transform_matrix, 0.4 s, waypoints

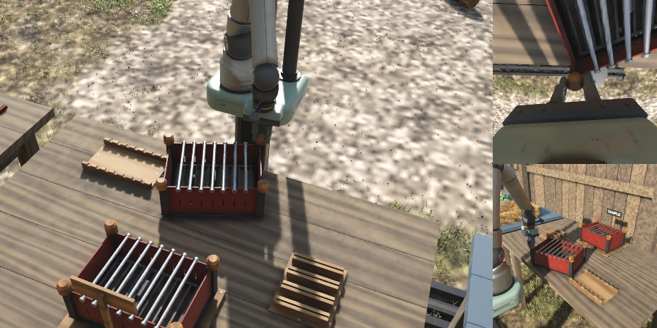R 335 196 150, 0 0 -100, 13 -99 0, 31. Base. Camera 1508 587 1189, -69 -26 -68, -38 93 3
matrix: 0.991 0.132 -0.001 0.335 0.132 -0.991 0.000 0.196 -0.001 -0.001 -1.000 0.150; gripper: 0.031
base: 0.000 0.000 0.000

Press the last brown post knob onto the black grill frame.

matrix: 0.992 0.130 -0.003 0.335 0.130 -0.992 0.002 0.196 -0.002 -0.003 -1.000 0.141; gripper: 0.000
